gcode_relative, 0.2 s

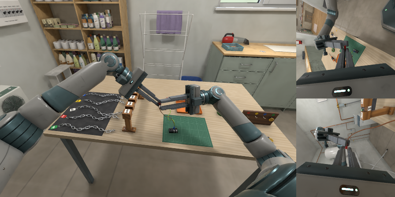R 492 -305 270, 21 98 0, -33 8 -94, 20. L 523 -297 265, -39 -63 -67, -10 75 -65, 4. Camera 132 -44 634, 71 -37 -60, -47 -88 0

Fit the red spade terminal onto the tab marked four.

T1 G91 G1 X-0.8 Y-0.1 Z0.7 A0.1 B0.2 C0.1 S20.0
T2 G91 G1 X0.6 Y0.6 Z0.3 A0.0 B0.0 C0.0 S0.1
